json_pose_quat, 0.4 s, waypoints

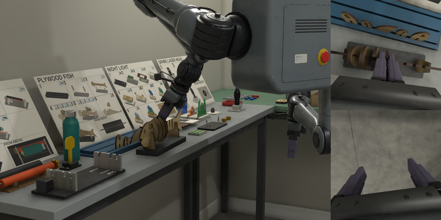R 324 -431 812, 9 -1 -100, 60 -80 6, 94. L 514 69 968, 45 26 -85, 50 -87 0, 8. Base. Camera -1063 1220 1321, 79 -59 -16, -60 -80 -1
{"right": {"position": [0.324, -0.431, 0.812], "rotation": [0.019, 0.947, 0.317, 0.040], "gripper": 0.094}, "left": {"position": [0.514, 0.069, 0.968], "rotation": [0.070, -0.930, -0.247, -0.263], "gripper": 0.008}, "base": [0.000, 0.000, 0.000]}

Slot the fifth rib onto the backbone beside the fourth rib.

{"right": {"position": [0.324, -0.430, 0.812]}, "left": {"position": [0.514, 0.069, 0.974], "rotation": [0.069, -0.931, -0.245, -0.262], "gripper": 0.015}, "base": [0.000, 0.000, -0.001]}
